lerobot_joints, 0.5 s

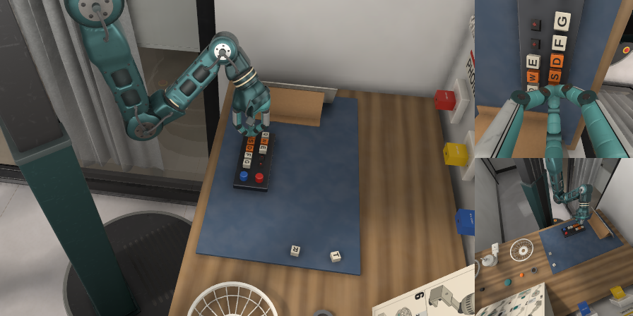R joints 14 1 133 -31 -102 -145, 359 -125 58, 2 -1 -100, -44 90 -2, 0, tips 0 -5 152, 6 3 152, -5 3 152. Torso joints 638. Base. Camera -122 -846 932, 34 57 -75, 85 -53 -1
{"j1.pos": 13.6, "j2.pos": 0.7, "j3.pos": 133.0, "j4.pos": -30.8, "j5.pos": -102.3, "j6.pos": -144.6, "grip.pos": 0, "thumb_x.pos": 0.0, "thumb_y.pos": -5.4, "thumb_z.pos": 152.3, "index_x.pos": 5.6, "index_y.pos": 3.2, "index_z.pos": 151.8, "middle_x.pos": -5.1, "middle_y.pos": 3.0, "middle_z.pos": 152.2, "t1.pos": 637.8, "forward.pos": 0.0, "left.pos": 0.0, "turn_left.pos": 0.0}

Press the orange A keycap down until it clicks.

{"j1.pos": 15.5, "j2.pos": -2.9, "j3.pos": 138.3, "j4.pos": -31.8, "j5.pos": -96.8, "j6.pos": -141.8, "grip.pos": 22, "thumb_x.pos": 0.0, "thumb_y.pos": 14.4, "thumb_z.pos": 138.4, "index_x.pos": -18.4, "index_y.pos": -10.8, "index_z.pos": 130.8, "middle_x.pos": 20.9, "middle_y.pos": -12.1, "middle_z.pos": 130.3, "t1.pos": 636.7, "forward.pos": 0.0, "left.pos": 0.0, "turn_left.pos": 0.0}
